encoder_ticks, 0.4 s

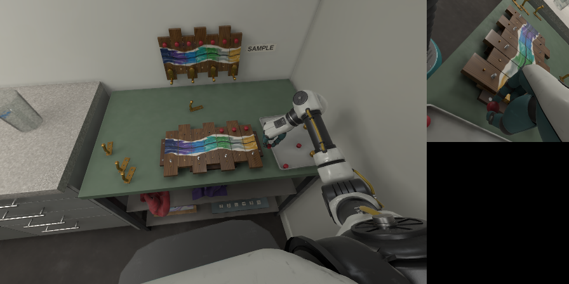R joints 19 35 85 71 -99 -77, 433 -348 60, 0 0 -100, 13 99 0, 6, tips 15 31 125, 16 60 125, 7 44 63, -10 42 56, -22 41 52. Torso joints 441. Base. Head -14 54. Camera 63 -23 685, 57 -14 -81, -24 -97 0
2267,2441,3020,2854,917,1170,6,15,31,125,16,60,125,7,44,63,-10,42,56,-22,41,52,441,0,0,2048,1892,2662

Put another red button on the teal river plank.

2377,2267,2983,2686,863,1211,0,17,44,121,17,49,122,7,45,63,-10,44,55,-22,42,51,441,0,0,2048,1891,2662
